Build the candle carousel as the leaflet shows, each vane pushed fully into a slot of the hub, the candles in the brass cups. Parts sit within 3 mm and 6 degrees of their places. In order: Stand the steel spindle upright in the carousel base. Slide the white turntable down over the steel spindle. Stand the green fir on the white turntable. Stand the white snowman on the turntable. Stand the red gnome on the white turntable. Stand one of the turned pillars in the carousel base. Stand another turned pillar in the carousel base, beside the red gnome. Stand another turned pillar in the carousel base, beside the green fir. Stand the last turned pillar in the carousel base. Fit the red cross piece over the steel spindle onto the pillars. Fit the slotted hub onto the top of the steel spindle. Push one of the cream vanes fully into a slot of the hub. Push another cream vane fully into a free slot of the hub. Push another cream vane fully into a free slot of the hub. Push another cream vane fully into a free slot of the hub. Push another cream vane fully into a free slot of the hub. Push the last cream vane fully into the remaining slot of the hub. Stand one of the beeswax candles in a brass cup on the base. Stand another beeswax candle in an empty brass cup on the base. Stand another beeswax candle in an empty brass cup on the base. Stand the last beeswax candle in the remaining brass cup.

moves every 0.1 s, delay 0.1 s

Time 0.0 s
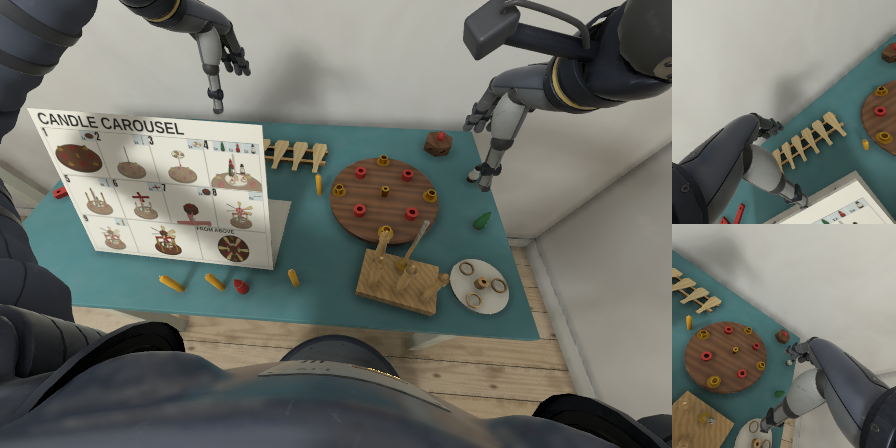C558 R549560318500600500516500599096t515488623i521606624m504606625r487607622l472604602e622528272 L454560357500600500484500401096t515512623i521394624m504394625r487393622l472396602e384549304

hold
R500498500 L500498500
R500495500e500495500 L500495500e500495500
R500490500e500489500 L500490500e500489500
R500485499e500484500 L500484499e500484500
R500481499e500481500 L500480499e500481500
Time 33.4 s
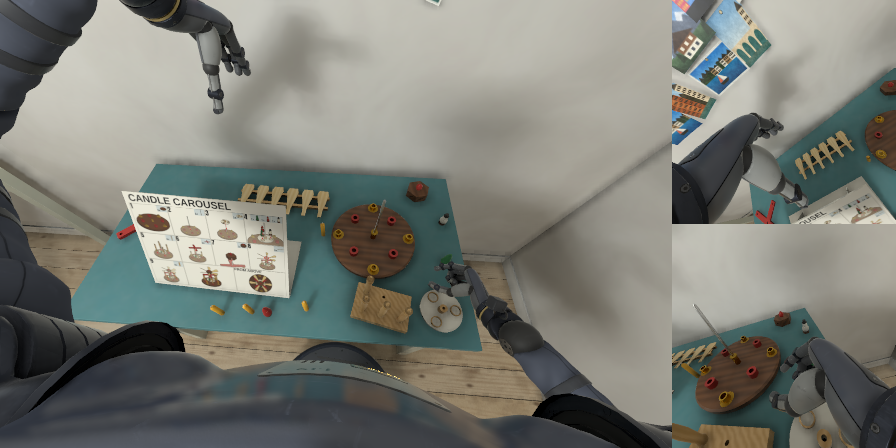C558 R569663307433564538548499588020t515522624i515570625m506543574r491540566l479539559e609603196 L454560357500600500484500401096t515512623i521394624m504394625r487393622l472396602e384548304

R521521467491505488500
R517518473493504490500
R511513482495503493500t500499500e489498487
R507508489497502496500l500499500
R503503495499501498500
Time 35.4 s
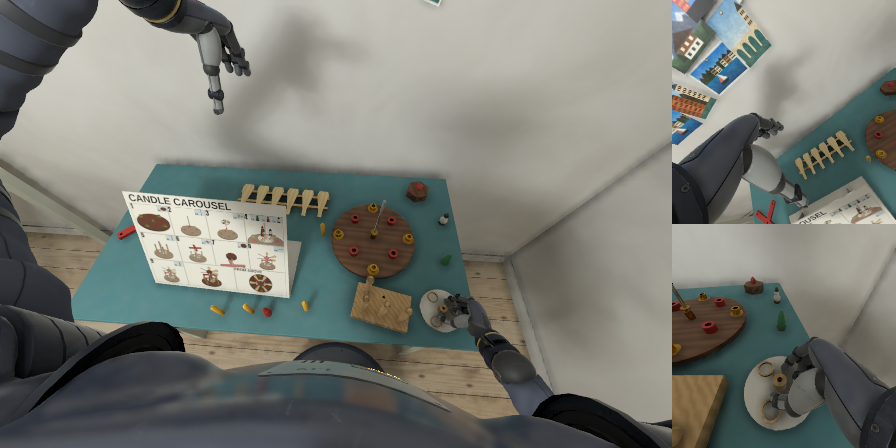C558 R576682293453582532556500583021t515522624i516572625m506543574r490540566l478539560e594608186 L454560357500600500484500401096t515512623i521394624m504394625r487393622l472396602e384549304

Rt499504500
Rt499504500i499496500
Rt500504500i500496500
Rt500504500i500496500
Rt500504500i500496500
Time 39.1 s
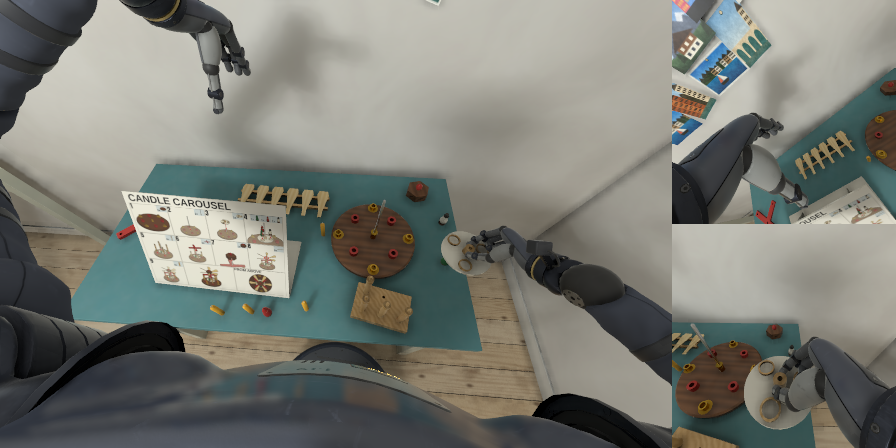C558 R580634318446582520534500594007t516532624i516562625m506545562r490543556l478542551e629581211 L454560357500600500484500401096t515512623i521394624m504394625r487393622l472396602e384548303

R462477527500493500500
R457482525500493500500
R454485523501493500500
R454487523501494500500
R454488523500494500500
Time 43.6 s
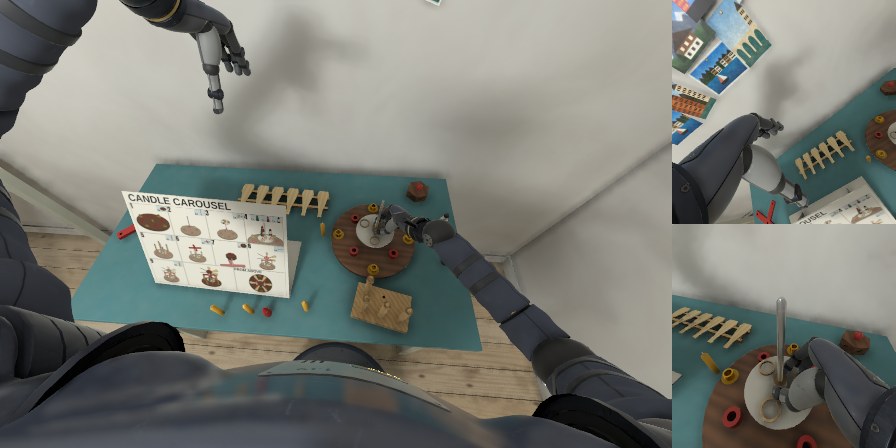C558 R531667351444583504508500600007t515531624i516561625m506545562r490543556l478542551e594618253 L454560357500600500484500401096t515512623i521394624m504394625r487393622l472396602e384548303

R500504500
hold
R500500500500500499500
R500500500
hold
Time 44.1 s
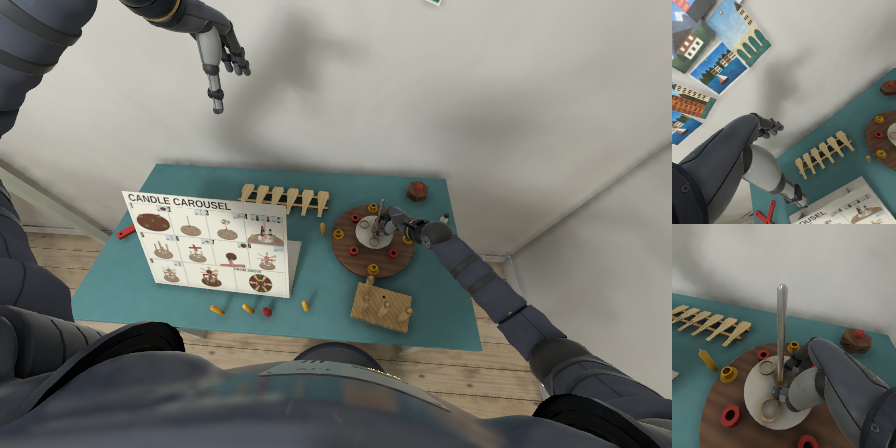C558 R531668351445583505508500600007t515531624i516561625m506545562r490543556l478542551e593619254 L454560357500600500484500401096t515512623i521394624m504394625r487393622l472396602e384548304

Rt500508498i501493498
Rt500503499i500498499
Rt500499500i500501500
Rt500498500i500502500
Rt500497500i500503500
Rt500496500i500504500
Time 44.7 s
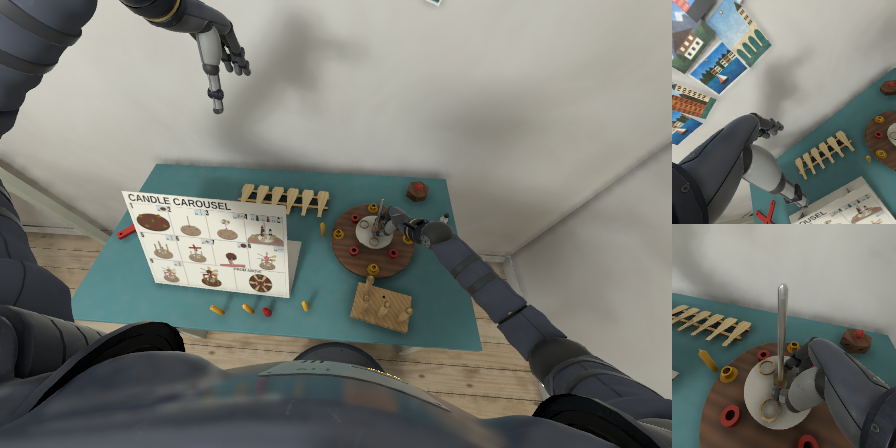C558 R531668351445583505508500600010t515530624i515564625m506545562r490543556l478542551e593619254 L454560357500600500484500401096t515512623i521394624m504394625r487393622l472396602e384548304

Rt500493500i500507500m500499505r500498504l500499503
Rm500499506r500499503
Rm500501507r500498507l501498506
Rt500498500i500502500m500500506r500500504l500499503
Rm500500505r500500504
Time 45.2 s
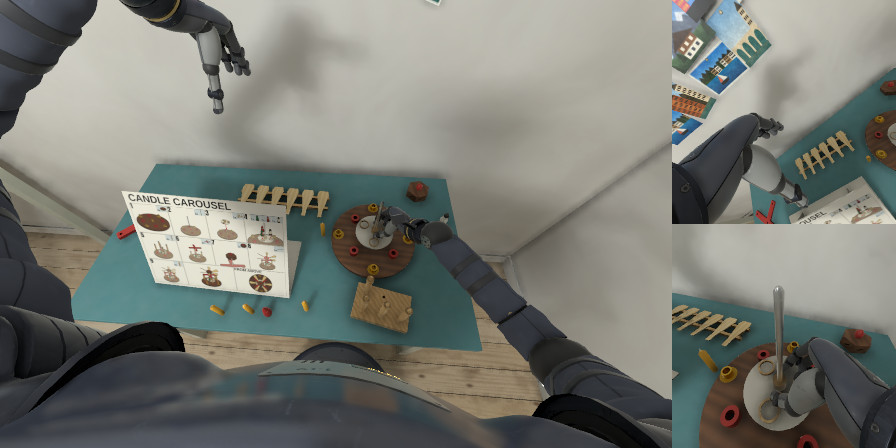C558 R531668351445583505508500600020t515523624i515571625m506544568r490541560l478540554e593619253 L454560357500600500484500401096t515512623i521394624m504394625r487393622l472396602e384548304

Rt500498501m500499504r500500502l500500502
Rt500498501m500500502r500500502
Rt500497501m500500501
Rr500499501l501500502
R500500499r500499501
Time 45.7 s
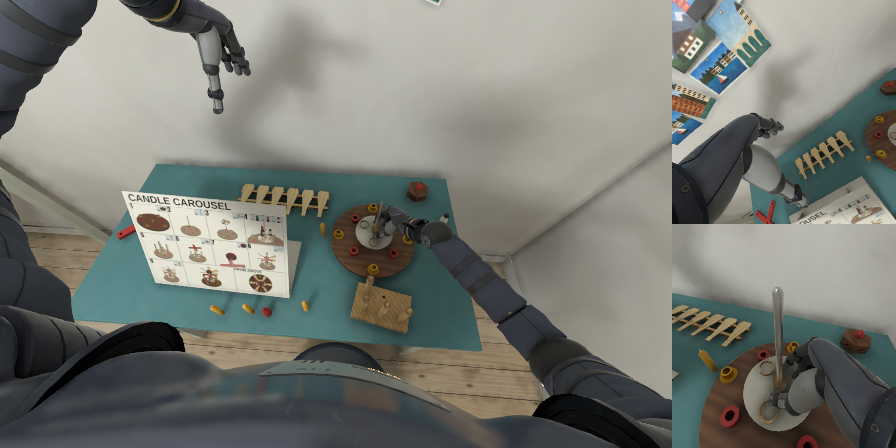C558 R531668351445583505508500600021t515522625i515572625m506544574r490541565l478539558e593618254 L454560357500600500484500401096t515512623i521394624m504394625r487393622l472396602e384548303

R502497499
R506492499
R511484499e514492499
R516479498t500502499i500499500
R522482495500503500500t500507499i500497500
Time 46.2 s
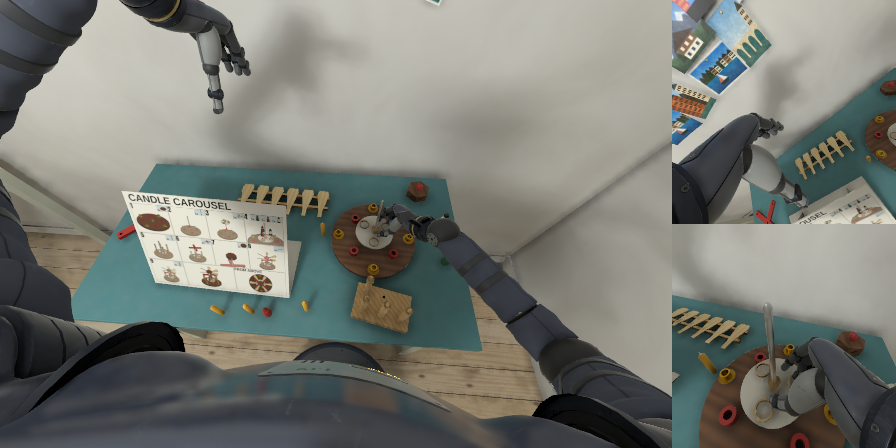C558 R535663350445583505508499600023t515520625i515572625m506544574r490540566l479539559e596617253 L454560357500600500484500401096t515512623i521394624m504394625r487393622l472396602e385548304

R528488491499506499500t500502500i500499501
R535498485499509498500t500504500i500498500
R540505482499512497500t500498500i499500500
R544509480498515497500
R545509479498515496500i500501500
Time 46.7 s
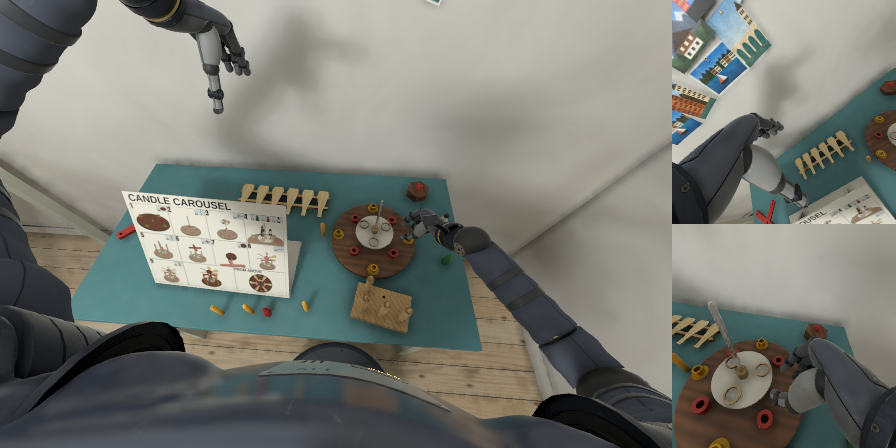C558 R553661344449585512524500597018t515524624i515571625m506544574r490540566l479539559e605614243 L454560357500600500484500401096t515512623i521394624m504394625r487393622l472396602e384548304

R545509479498515496500
R545509480499515496500
R545509479499515496500
R544509480498514497500e505494475
R538508483498513497500e504494480
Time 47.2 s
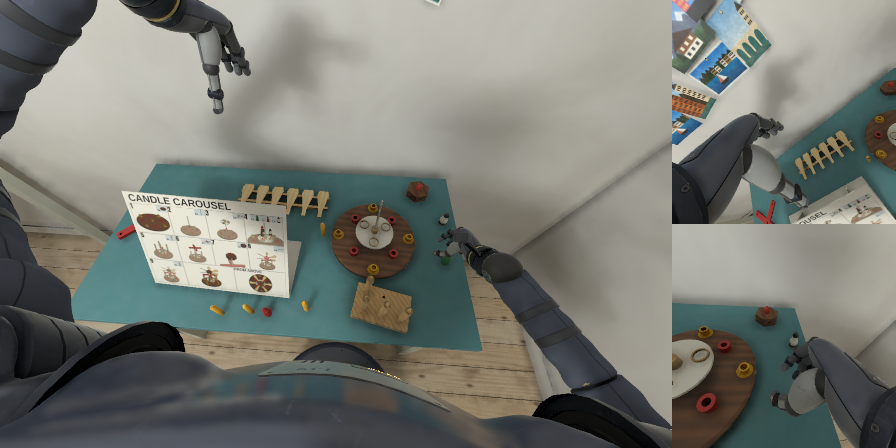C558 R578666333460589523551501586020t515522624i515571625m506544574r490540566l479539559e608613225 L454560357500600500484500401096t515512623i521394624m504394625r487393622l472396602e384548304

R531506486499511497500
R521505490499507498500
R512503494499504499500
R506501498
hold
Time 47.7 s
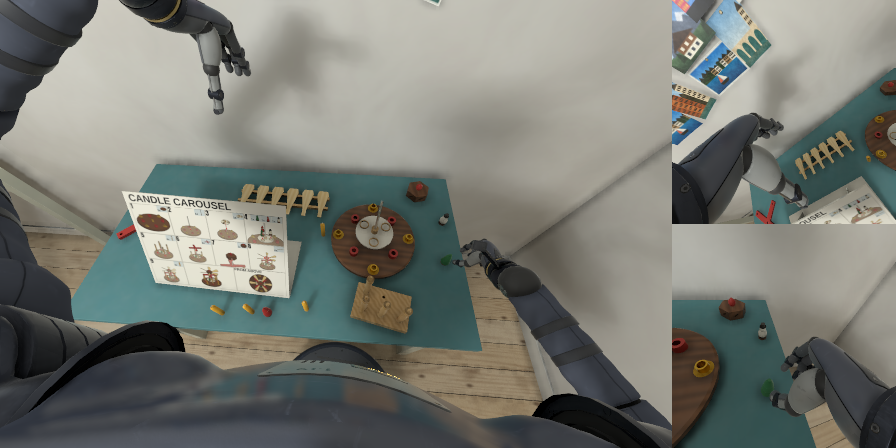C558 R591669327466590526563500578020t515522624i515571625m506544574r490540566l479539559e609611217 L454560357500600500484500401096t515512623i521394624m504394625r487393622l472396602e384549304

R500500500
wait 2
R498503501
R497507502
R496511503
R494514504500500499500
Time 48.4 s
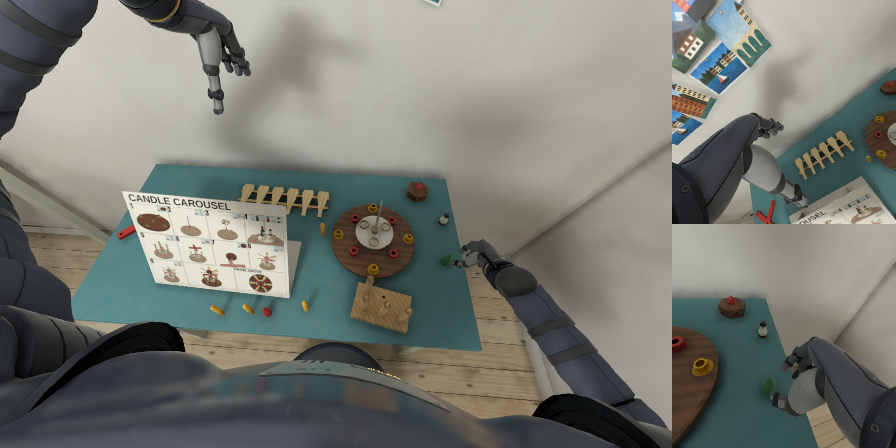C558 R591671328466590526563501578020t515522624i515571625m506544574r490540566l479539559e608612218 L454560357500600500484500401096t515512623i521394624m504394625r487393622l472396602e384548304

R494515505
R494515505
R495512503
R497508502
R498504501
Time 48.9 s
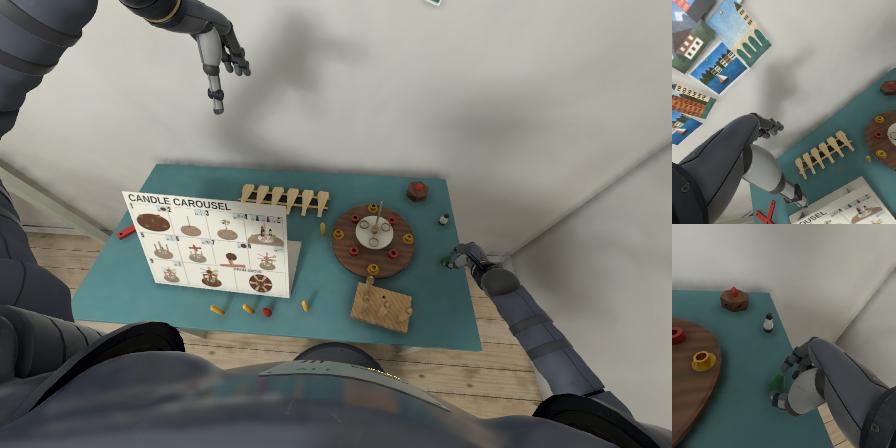C558 R588678330467591526563500578020t515522624i515571625m506544574r490540566l479539559e603616220 L454560357500600500484500401096t515512623i521394624m504394625r487393622l472396602e384548303

hold
hold
Rt500504500i500497500
Rt500505500i500496500
Rt500505500i500496500
Rt500504500i500496500
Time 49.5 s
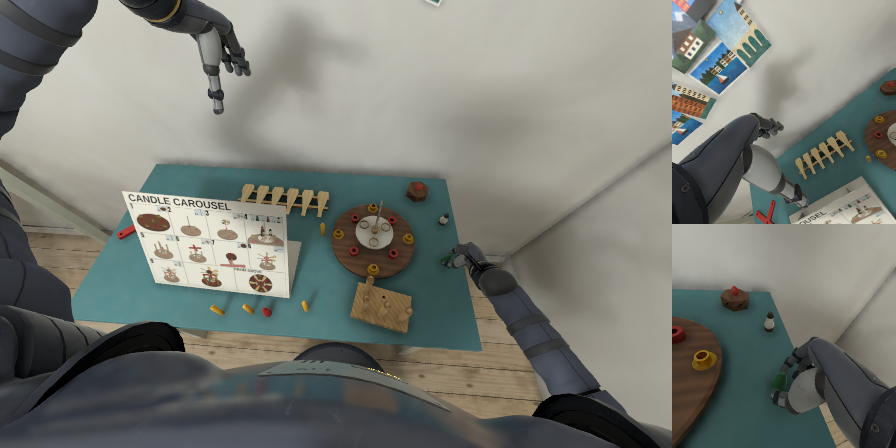C558 R587679330467591526563500578015t515526624i515568625m506544574r490540566l479539559e602617221 L454560357500600500484500401096t515512623i521394624m504394625r487393622l472396602e384548303

Rt500504500i500496500
Rt500504500i500496500
Rt500504500i500495500
Rt500504500i500495500
Rt500504500i500499500
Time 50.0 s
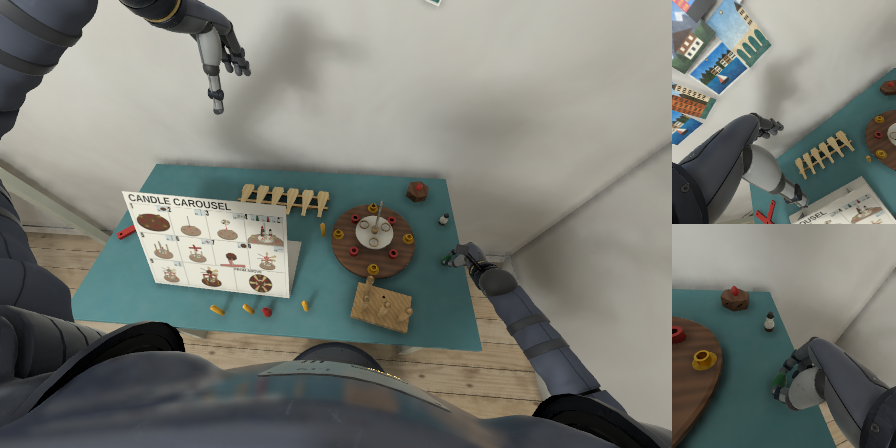C558 R587679330467591526563500578007t515532624i516563626m506544574r490540566l479539559e602617221 L454560357500600500484500401096t515512623i521394624m504394625r487393622l472396602e384548303

Rt500503499i500496499m500500499
Rm500500497r500500498l500500498
Rt500505498i501493498r500500497
Rm500500497r500500497l500500497
R500497500i501495499m500500497r500500497
R500494500t500505499r500501498l500501498
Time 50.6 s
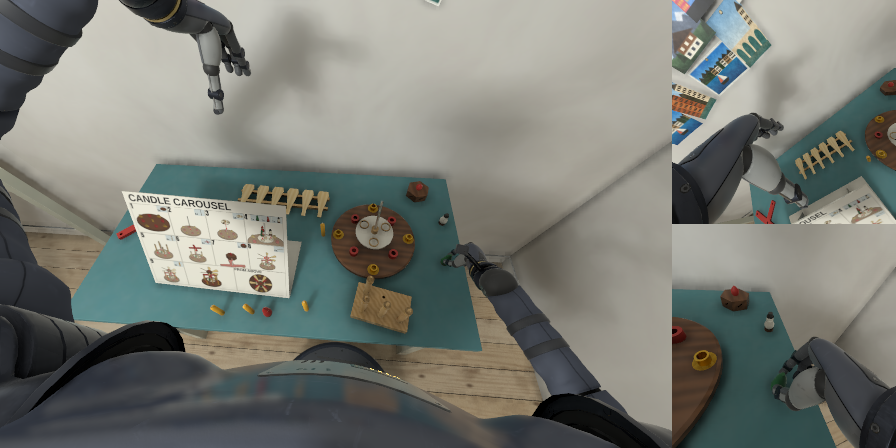C558 R587679330467591526563500578005t515532624i516561625m506544571r490540563l479539557e602617220 L454560357500600500484500401096t515512623i521394624m504394625r487393622l472396602e384548303

R501490500
R500487500
R500488500
R500492500
R500496500
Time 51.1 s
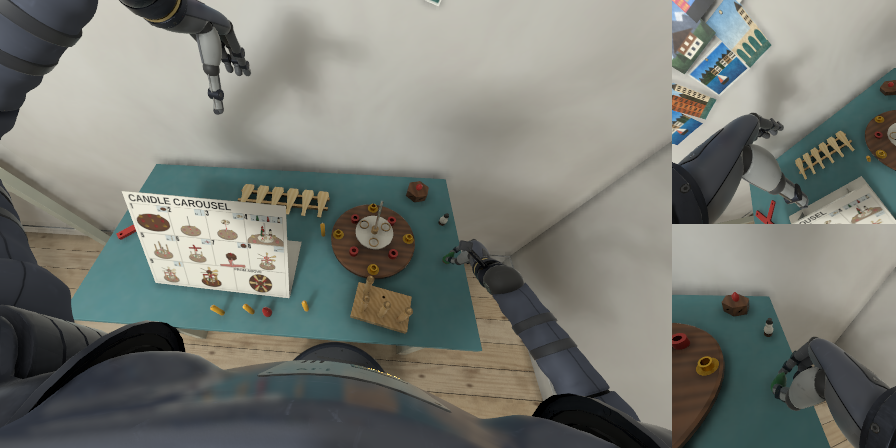C558 R587674330467591526563500578004t515533624i516561626m507544569r490541561l478540555e604615220 L454560357500600500484500401096t515512623i521394624m504394625r487393622l472396602e384548303

hold
hold
R495498501
R489496502501499500500
R478493504501497500500
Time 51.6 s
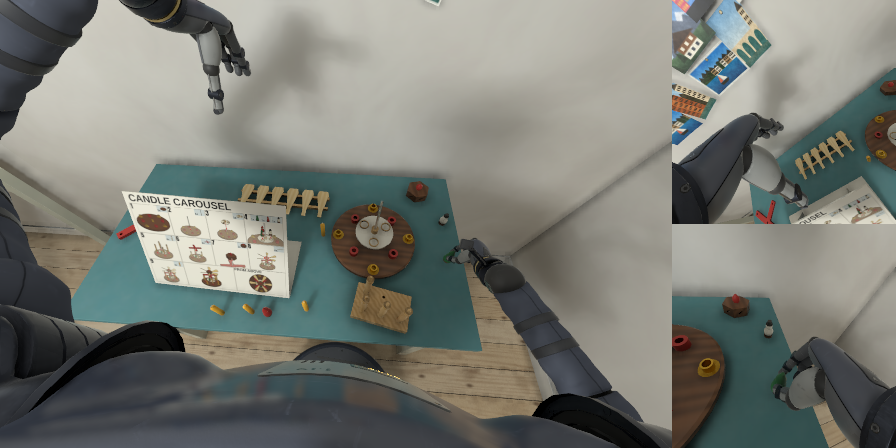C558 R587672330467591526563500578004t515533624i516561626m507544569r490541561l478540555e604615220 L454560357500600500484500401096t515512623i521394624m504394625r487393622l472396602e384548303

R468491505501495500500e493507507
R458488507501494499500e489509510
R452486509501494499500e484511513
R450485509501493500500
R449485509501493500500
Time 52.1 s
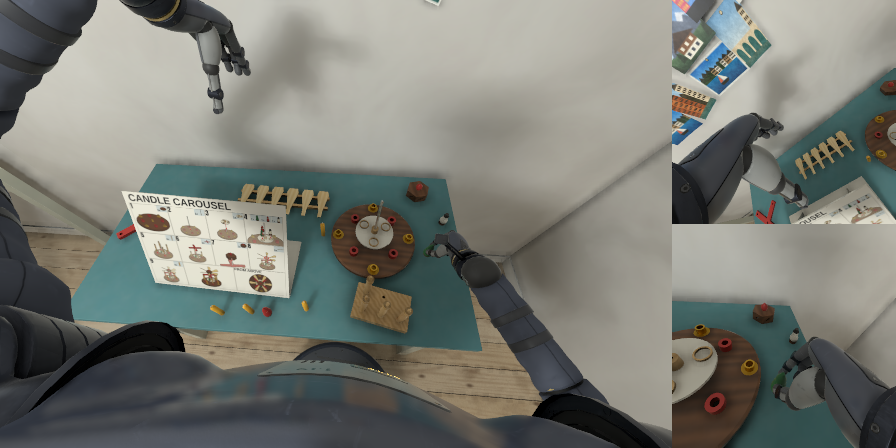C558 R568667333466591525556498583004t515533624i516561626m507544569r490541561l478540555e598620224 L454560357500600500484500401096t515512623i521394624m504394625r487393622l472396602e384548304

R449485509501493500500
R449485509502493500500t501505499m500500499r500500499
R453486508502493500500
R457488507501494500500e481507519
R466495506501496500500e484505515
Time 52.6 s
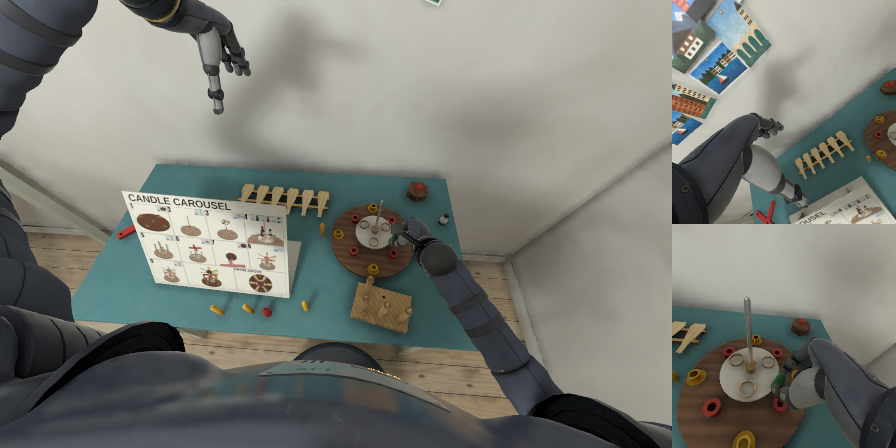C558 R540659338463590523544495590004t515533624i516561626m507544568r490541561l478540555e586626234 L454560357500600500484500401096t515512623i521394624m504394625r487393622l472396602e384548303

R476503504501497500500
R488509502500498500500
R496510501
R499507500
hold
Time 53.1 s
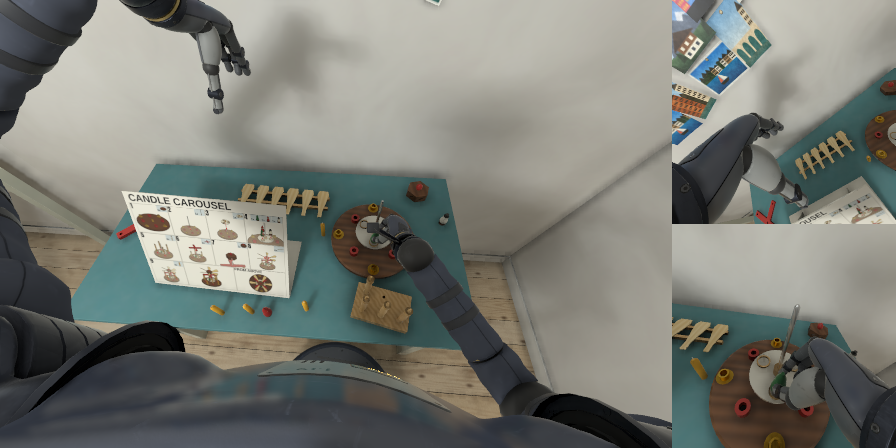C558 R529660340462590522539495592004t515533624i516561626m507544568r490541560l478540555e580628238 L454560357500600500484500401096t515512623i521394624m504394625r487393622l472396602e385548304

hold
hold
R501500499
hold
R501501500
R500502500
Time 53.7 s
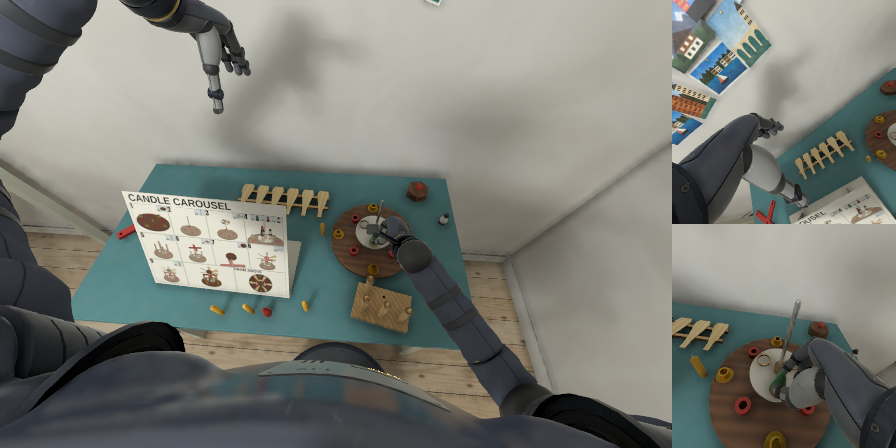C558 R529661340462590522539495592004t515533624i516561626m507544568r490541560l478540555e579628238 L454560357500600500484500401096t515512623i521394624m504394625r487393622l472396602e384548304

R500504500
R500506500
hold
hold
R500500500t502504499
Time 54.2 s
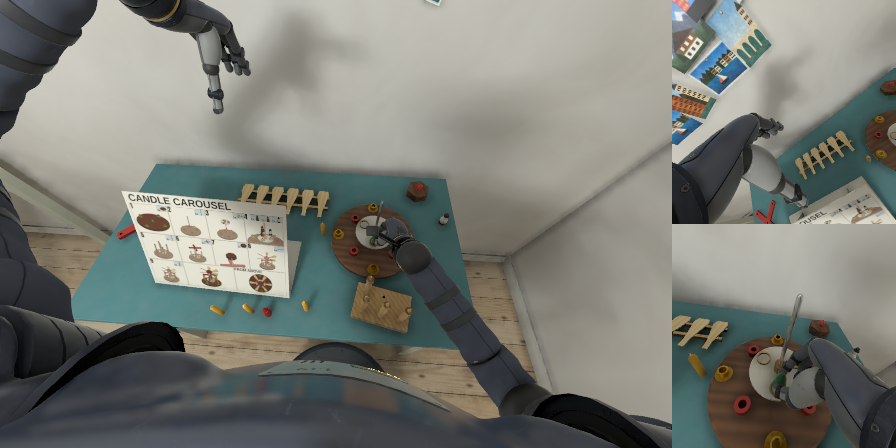C558 R529663340462590522540495592004t515533624i516561626m507544568r490541560l478540555e579628237 L454560357500600500484500401096t515512623i521394624m504394625r487393622l472396602e384548304

hold
Rt501503499i500497499
Rt500501500i500499500
Rt499499500i500501500
Rt499498500i500502500
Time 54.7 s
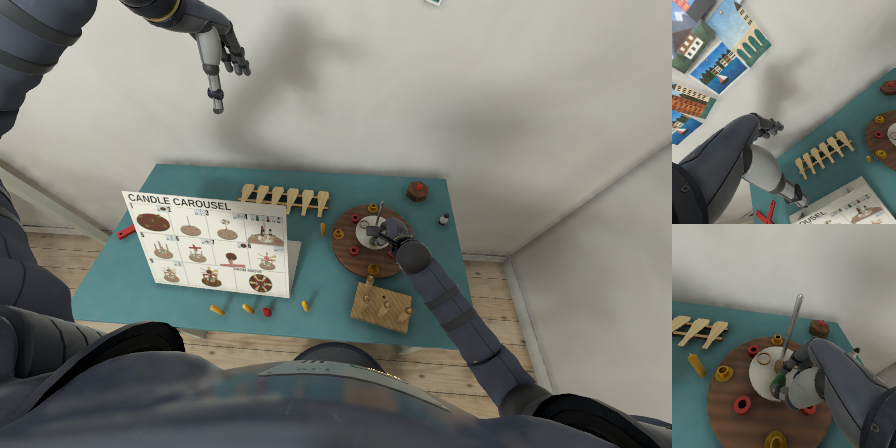C558 R529663340462590522540495592005t516532625i516561626m507544568r490541560l478540555e579628237 L454560357500600500484500401096t515512623i521394624m504394625r487393622l472396602e384548304

Rt499497500i499504500
Rt500496500i500505500
Rt500492500i500509500m500500502r500500502l500500502
Ri500507500m500499504l500499503
hold
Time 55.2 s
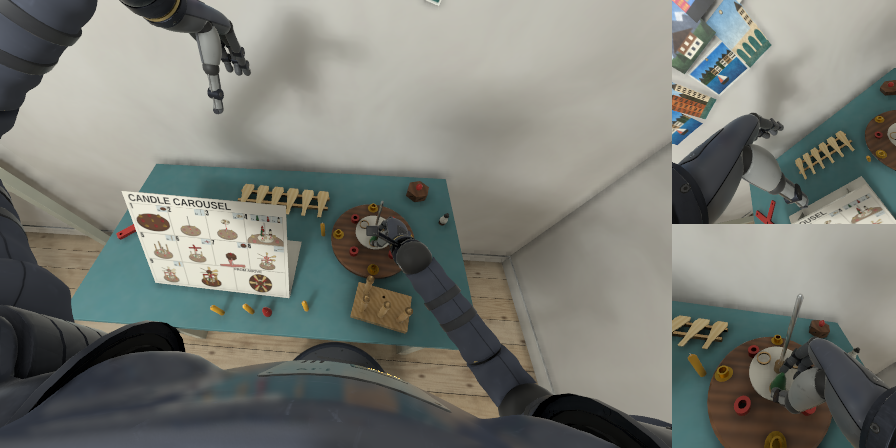C558 R529663340462590522540495592016t515526625i516569626m507544569r490541562l478540556e579628237 L454560357500600500484500401096t515512623i521394624m504394625r487393622l472396602e384548304

Rm500499503r500500502l501499502
Rm500500502
Rr500500502l500500501
Rm500501501r500500502l500500501
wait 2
R502495499
R504490497
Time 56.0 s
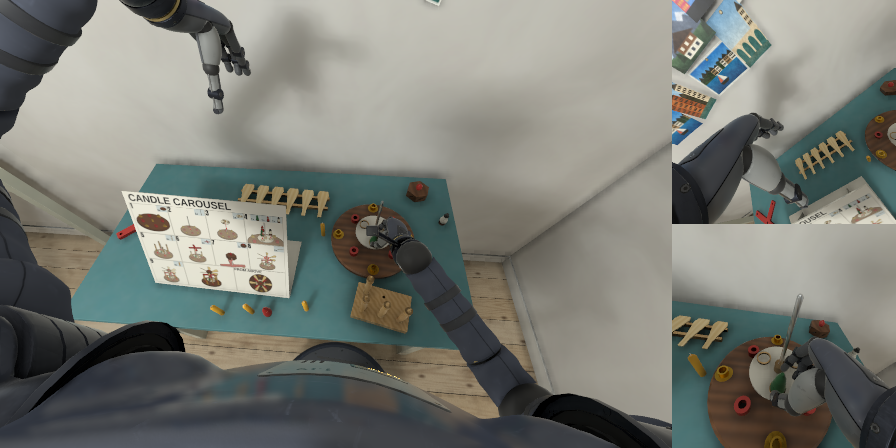C558 R529663340462590522540495592020t515523624i515572626m507544574r490541565l479539560e579628237 L454560357500600500484500401096t515512623i521394624m504394625r487393622l472396602e384548304

R508483495
R513478495
R519482499
R525491505
R534501513e524489506
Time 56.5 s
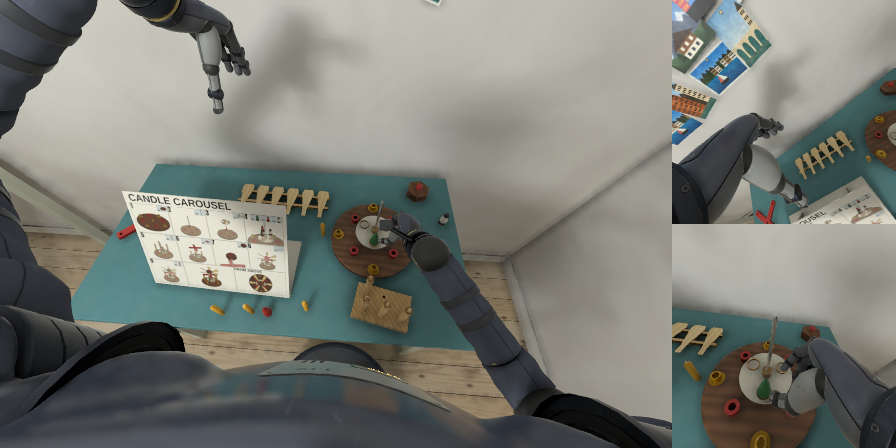C558 R536654339462590522540495592020t515523624i515572626m507544574r490541565l479539560e584626237 L454560357500600500484500401096t515512623i521394624m504394625r487393622l472396602e385548304

R540509518499500500500
R545512520
R547512520499500500500
R548511520499501500500
R547511521499501501500
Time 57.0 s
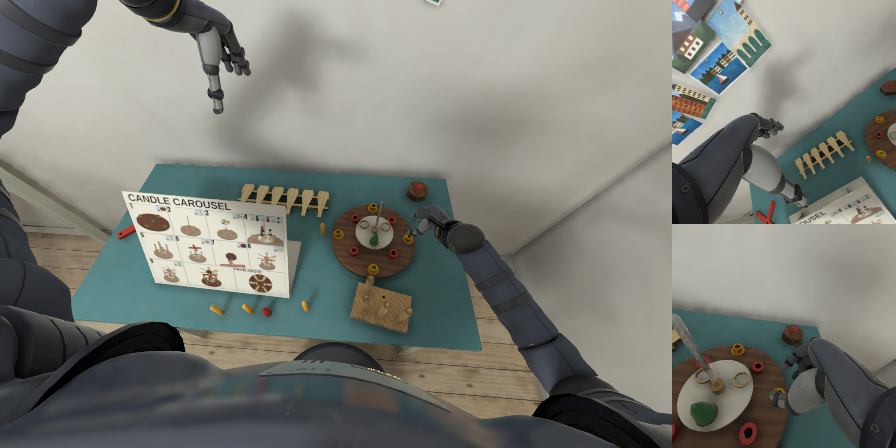C558 R559659349462590520540496592020t515523624i515572626m507544574r490541565l479539560e597620240 L454560357500600500484500401096t515512623i521394624m504394625r487393622l472396602e384548303

R547512521
R547512520499500500500
R546512520
R545511520499501500500
R540510517499501500500
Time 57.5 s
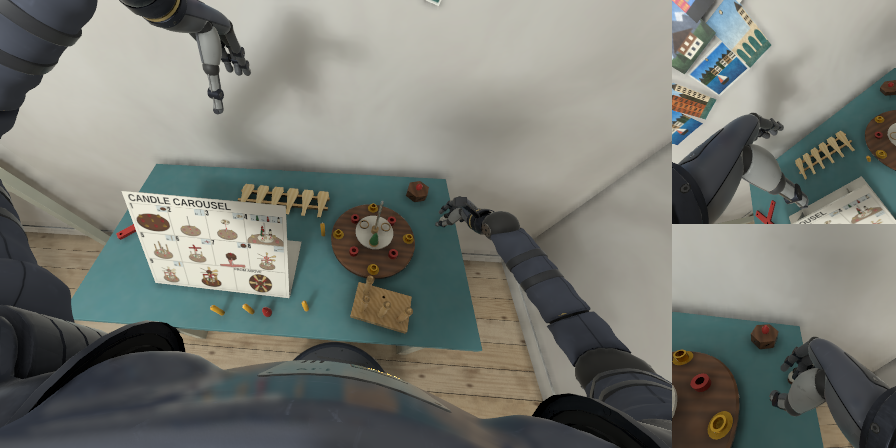C558 R585666360461590518540498592020t515523624i515572626m507544574r490541565l479539560e606612249 L454560357500600500484500401096t515512623i521394624m504394625r487393622l472396602e384548303

R533508514
R522505510
R513503506
R506502502
hold
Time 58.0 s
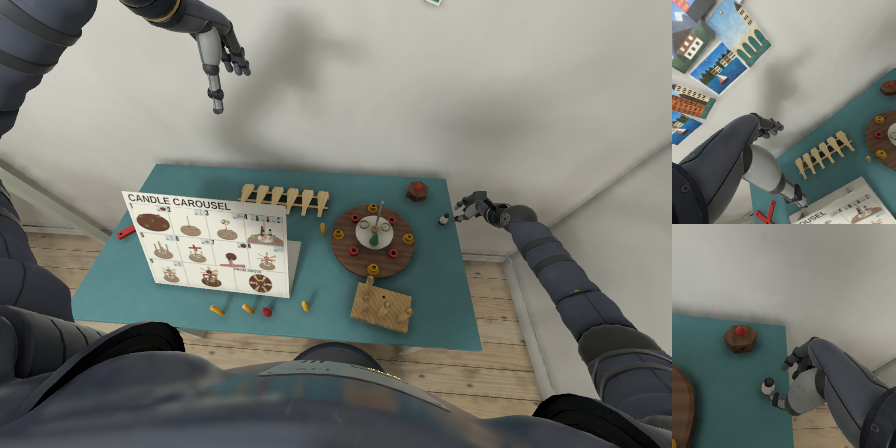C558 R598669366461590518540499591020t515523624i515572626m507544574r490541565l479539560e607607257 L454560357500600500484500401096t515512623i521394624m504394625r487393622l472396602e384548303

R500500500499500500500
hold
hold
R498503500
R497506501
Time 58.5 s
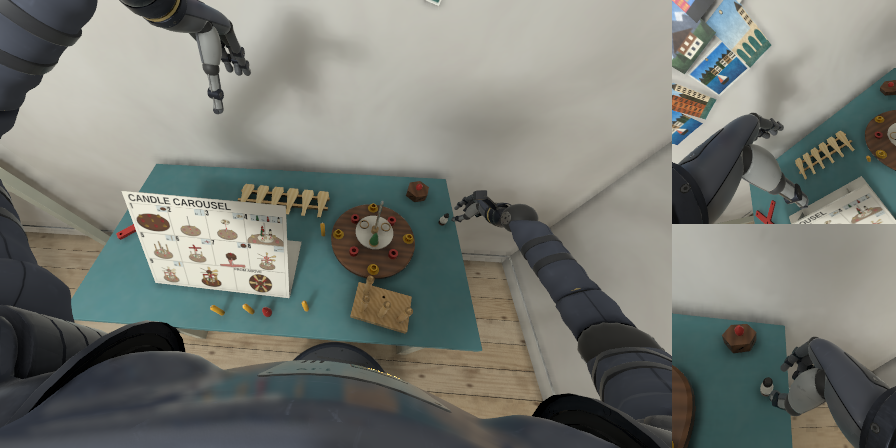C558 R598669366461591517540500591020t515523624i515572626m507544574r490541565l479539560e607607257 L454560357500600500484500401096t515512623i521394624m504394625r487393622l472396602e384548303

R495511502
R493514503
R492516503
R493515502
R495512502
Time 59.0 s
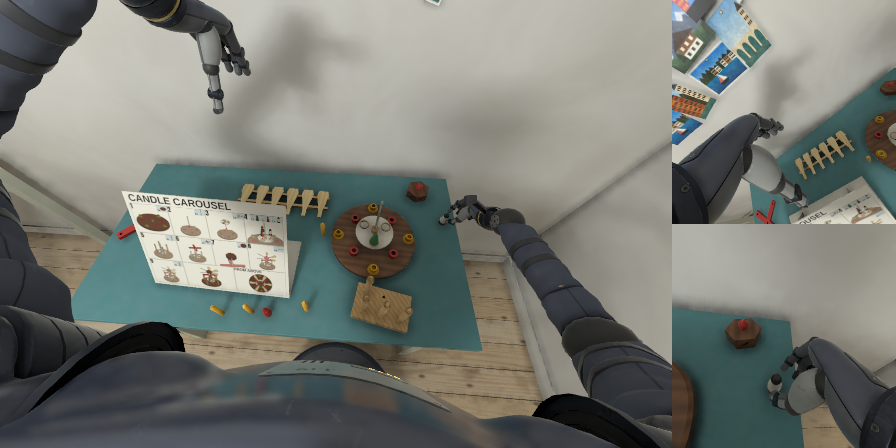C558 R595676367461591517540500591020t515523624i515572626m507544574r490541565l479539560e603609260 L454560357500600500484500401096t515512623i521394624m504394625r487393622l472396602e384548303

R497508501
R498504501
hold
R500500500
Rt500504500i500495500
Rt500505500i500494500
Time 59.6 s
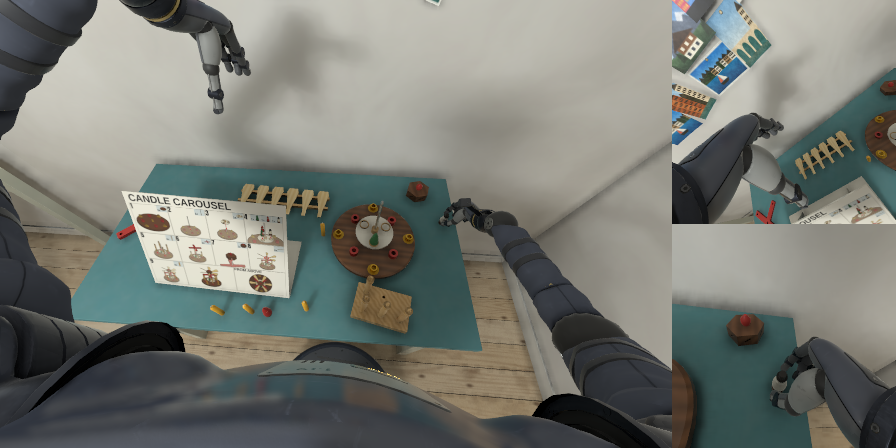C558 R594679368461591517540500591020t515523624i515572626m507544574r490541565l479539560e601610261 L454560357500600500484500401096t515512623i521394624m504394625r487393622l472396602e384548304

Rt500505500i500494500
Rt500505500i500494500
Rt500504500i500494500
Rt499504500i500494500
Rt499504500i500493500
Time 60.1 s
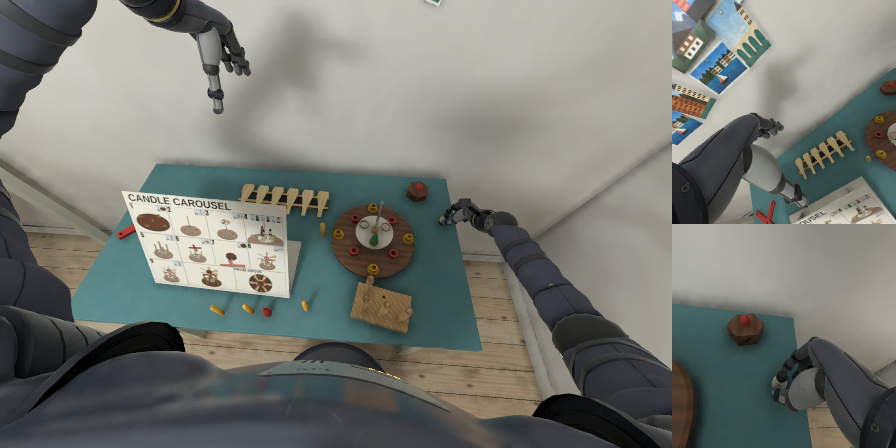C558 R594679368461591517541500591008t516530625i516563626m507544574r490541565l479539560e601610261 L454560357500600500484500401096t515512623i521394624m504394625r487393622l472396602e384548304

Rt500502499i500496499
Rt501504499i501495498m500500498r500500499l500500498
Rm500500497r500500497
R500500500t501508499i501494499m500500497l501500497
R500497500m500500497r500500497
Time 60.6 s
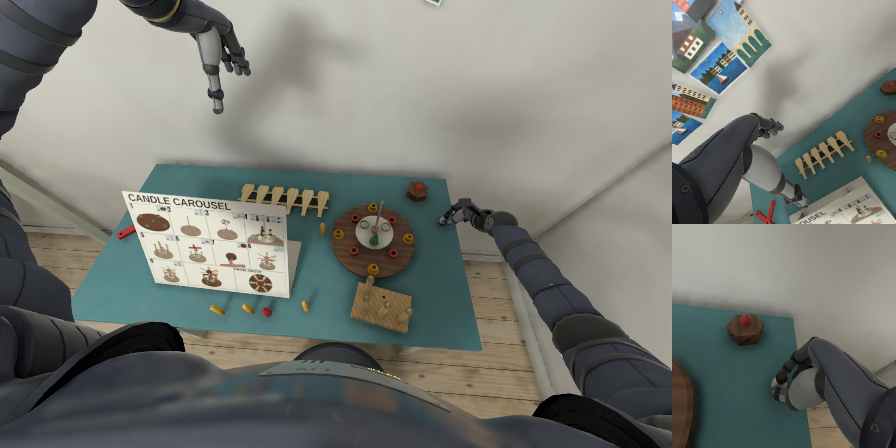C558 R594679368461591517541500591006t515530625i516559626m507544572r490541564l478539558e601610261 L454560357500600500484500401096t515512623i521394624m504394625r487393622l472396602e384548304

R500494500
R500490500i501494498m500500498l500501499
R500487500e508495497
R500488500
R500492500
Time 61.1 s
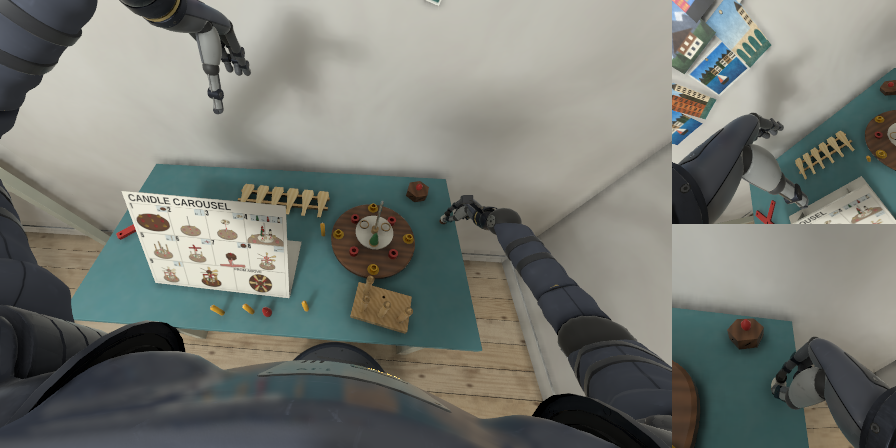C558 R594675368461591517541500591004t516532625i516559626m507544569r491541561l479540556e603609260 L454560357500600500484500401096t515512623i521394624m504394625r487393622l472396602e384548303

R500496500
R500498500
hold
hold
R496499499500498500500
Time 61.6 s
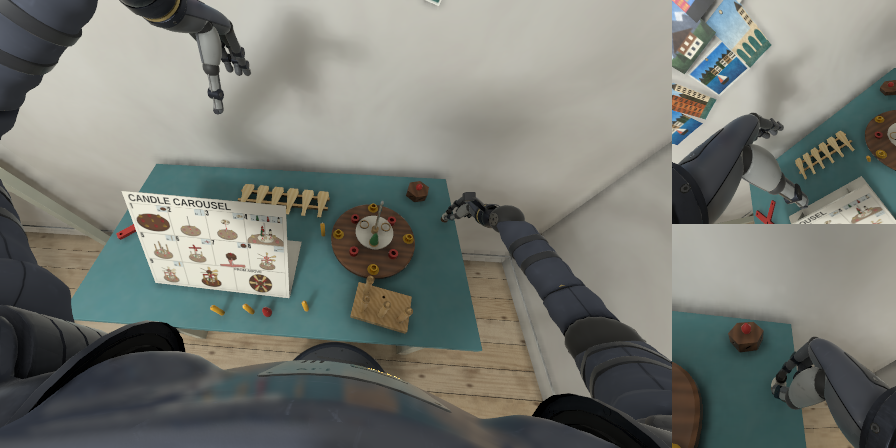C558 R594673368461591517541500591004t516532625i516559626m507544569r491541561l479540556e604608260 L454560357500600500484500401096t515512623i521394624m504394625r487393622l472396602e384548303

R491497498501496500500
R484494496501493500500
R476492494500490500500
R468490492500487500500
R462488491501484500500
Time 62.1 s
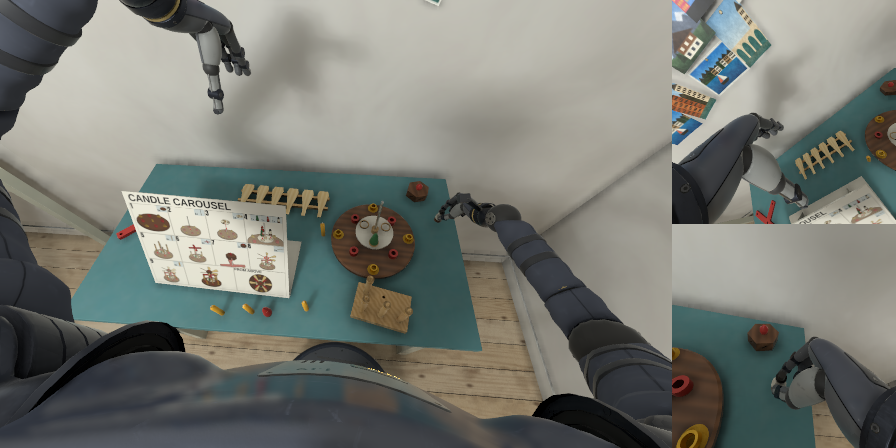C558 R585670366460591513529499596004t516532625i516559626m507544569r491541561l479540556e605608259 L454560357500600500484500401096t515512623i521394624m504394625r487393622l472396602e384548304

R460487490501483500500
R459487490501482500500
R459486491501482500500
R459486491501482500500
R459486491501483500500
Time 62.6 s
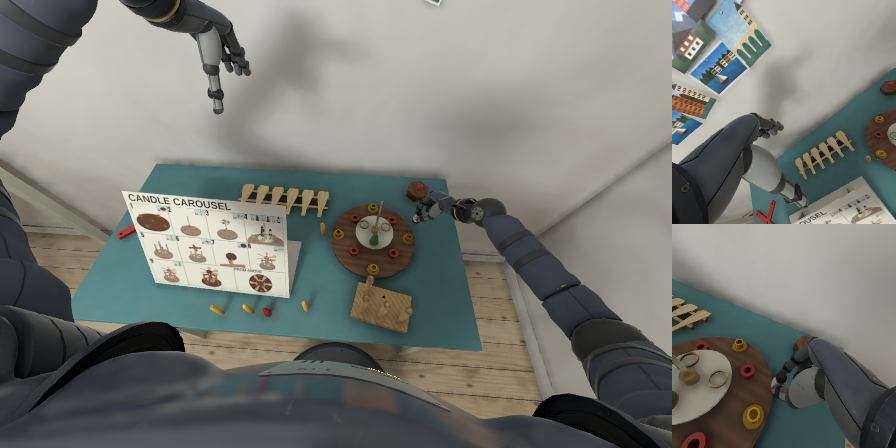C558 R563663360458591501496497600004t516532625i516559626m507544569r491541561l479540556e606607259 L454560357500600500484500401096t515512623i521394624m504394625r487393622l472396602e384548304

R459487490501483500500
R462488491501484500500
R467490492501486500500
R476497494500489500500
R484506496500493500500
